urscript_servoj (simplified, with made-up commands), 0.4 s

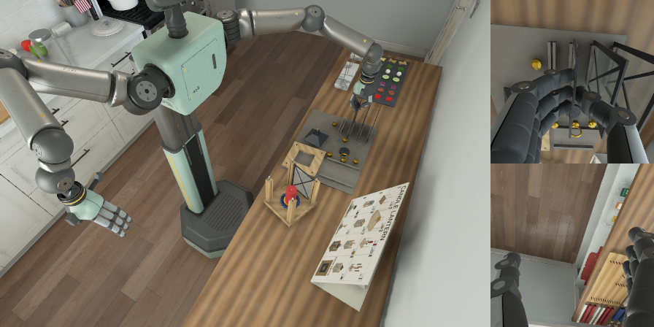R joints 40 139 -49 121 -71 31 67, 201 -592 424, 1 0 -100, 91 41 1, 126, tips 0 -75 145, 23 74 147, 0 74 147, -23 74 147. L joints 92 46 -125 48 -64 23 -78, 599 543 170, 0 0 -100, 100 9 0, 0, tips 0 10 144, 23 -5 146, 0 -5 146, -23 -5 146. Torso joints 926. Base. Camera 800 -651 1188, -38 48 -80, 83 56 -6
right: servoj([0.6970, 2.4219, -0.8602, 2.1096, -1.2464, 0.5374, 1.1632])
right: rq_move(0)
right: set_thumb([0.000, -0.075, 0.145])
right: set_index([0.023, 0.074, 0.147])
right: set_middle([0.000, 0.074, 0.147])
right: set_ring([-0.023, 0.074, 0.147])
left: servoj([1.6140, 0.8045, -2.1856, 0.8453, -1.1252, 0.3952, -1.3554])
left: rq_move(255)
left: set_thumb([0.000, 0.010, 0.144])
left: set_index([0.023, -0.005, 0.146])
left: set_middle([0.000, -0.005, 0.146])
left: set_ring([-0.023, -0.005, 0.146])
set_torso([0.926])
set_base([0.000, 0.000, 0.0000])

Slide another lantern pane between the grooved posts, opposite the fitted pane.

right: servoj([0.6976, 2.4222, -0.8613, 2.1096, -1.2461, 0.5372, 1.1625])
left: servoj([1.6353, 0.8128, -2.1848, 0.8605, -1.1413, 0.3902, -1.3571])
left: rq_move(254)
left: set_thumb([0.000, -0.013, 0.131])
left: set_index([0.023, 0.007, 0.140])
left: set_middle([0.000, 0.007, 0.140])
left: set_ring([-0.023, 0.008, 0.140])
set_base([0.000, 0.000, -0.0002])
